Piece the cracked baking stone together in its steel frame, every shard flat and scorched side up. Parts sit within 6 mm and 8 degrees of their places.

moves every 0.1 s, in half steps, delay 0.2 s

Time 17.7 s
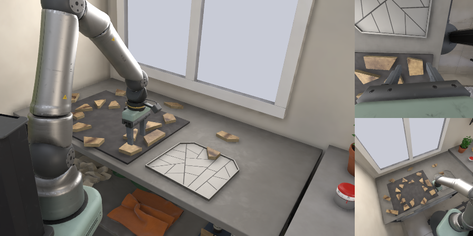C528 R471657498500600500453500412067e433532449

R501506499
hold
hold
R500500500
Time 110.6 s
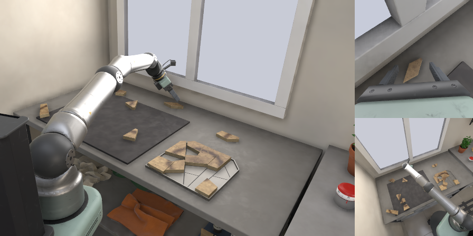C528 R508659608556580519533500406083e446605511

hold
hold
hold
R500512500500500500484
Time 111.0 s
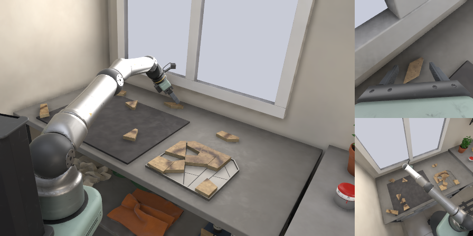C528 R508662608557580520533500406083e446606511

R501522501
R501532501
R501532501
R500528500
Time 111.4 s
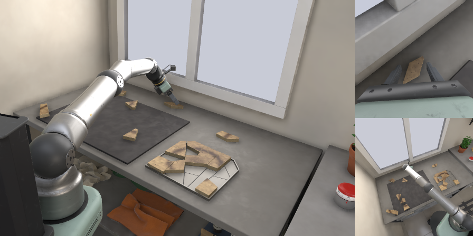C528 R508665609557580520533500406067e446608512

R500518500
hold
R500502500
hold
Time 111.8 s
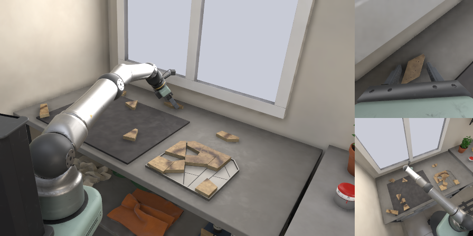C528 R508670609557580520533500406067e446611512

hold
R500500500500500500460
R500500500500500500460
R500500500500500500460
R500500500500500500461
